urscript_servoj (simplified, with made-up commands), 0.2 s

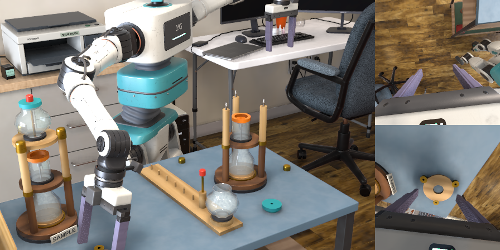R joints 95 81 -118 48 -90 71 -97, 317 -789 47, -10 -24 -97, 92 -40 0, 125. L joints 118 71 -97 105 -76 106 2, 401 381 258, 0 1 -100, -54 -84 0, 100. Torso joints 392. Base. Camera 950 -1609 779, -40 83 -39, 90 43 -2
right: servoj([1.6642, 1.4109, -2.0550, 0.8404, -1.5634, 1.2457, -1.6913])
right: rq_move(6)
left: servoj([2.0579, 1.2453, -1.7009, 1.8351, -1.3329, 1.8551, 0.0385])
left: rq_move(57)
set_torso([0.392])
set_base([0.000, 0.000, 0.0000])

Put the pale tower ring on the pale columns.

right: servoj([1.6483, 1.4051, -2.0568, 0.8327, -1.5504, 1.2332, -1.6921])
set_base([0.000, 0.000, -0.0002])
